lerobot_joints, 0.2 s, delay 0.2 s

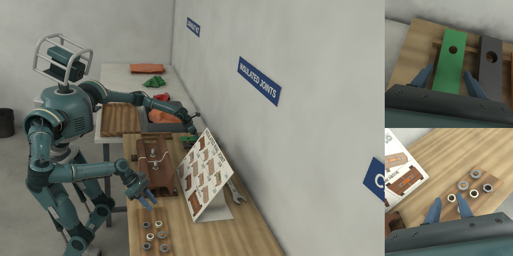R joints 84 61 -96 107 -140 58 72, 583 -306 112, 72 -9 -69, -14 -99 -1, 36. L joints 62 55 -67 63 -124 53 39, 631 507 32, 52 23 -82, 41 -91 1, 72. Torso joints 394. Base. Camera 890 -1324 1018, -15 88 -45, 97 21 9
{"right_j1.pos": 84.3, "right_j2.pos": 60.5, "right_j3.pos": -96.3, "right_j4.pos": 107.0, "right_j5.pos": -140.1, "right_j6.pos": 57.9, "right_j7.pos": 71.9, "right_grip.pos": 33, "left_j1.pos": 62.2, "left_j2.pos": 55.0, "left_j3.pos": -67.1, "left_j4.pos": 63.4, "left_j5.pos": -124.3, "left_j6.pos": 53.3, "left_j7.pos": 38.8, "left_grip.pos": 66, "t1.pos": 393.7, "forward.pos": 0.0, "left.pos": 0.0, "turn_left.pos": 0.0}

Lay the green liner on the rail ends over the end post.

{"right_j1.pos": 84.3, "right_j2.pos": 60.5, "right_j3.pos": -96.3, "right_j4.pos": 106.9, "right_j5.pos": -140.1, "right_j6.pos": 57.9, "right_j7.pos": 71.9, "right_grip.pos": 33, "left_j1.pos": 62.3, "left_j2.pos": 55.0, "left_j3.pos": -67.1, "left_j4.pos": 63.5, "left_j5.pos": -124.3, "left_j6.pos": 53.4, "left_j7.pos": 38.7, "left_grip.pos": 41, "t1.pos": 393.7, "forward.pos": 0.1, "left.pos": 0.1, "turn_left.pos": 0.0}
